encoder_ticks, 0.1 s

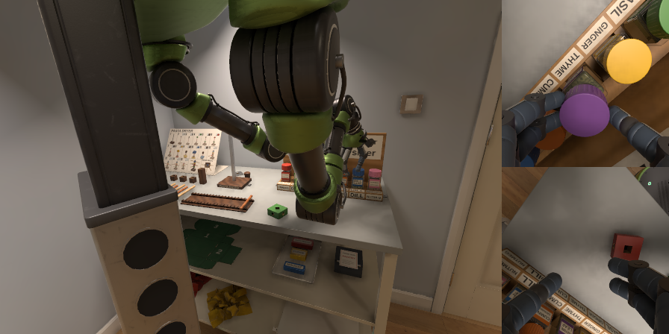R joints -24 30 103 -23 -98 -153, 609 -35 183, 0 0 -100, -97 23 0, 47, tips 0 -33 146, 12 31 147, -12 32 147. L joints -12 49 62 -40 -100 -110, 737 153 144, 0 0 -100, 36 93 0, 40, tips 0 29 145, 12 -28 146, -12 -28 147. Torso joints 584. Base. Camera -159 -452 478, 57 76 -31, 79 -61 -6
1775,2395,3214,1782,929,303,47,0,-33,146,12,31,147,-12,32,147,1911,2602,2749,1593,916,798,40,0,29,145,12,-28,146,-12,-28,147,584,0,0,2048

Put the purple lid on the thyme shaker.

1775,2394,3215,1782,929,303,47,0,-33,146,12,31,147,-12,32,147,1910,2593,2737,1595,932,813,25,0,24,144,12,-22,145,-12,-23,146,584,0,0,2048
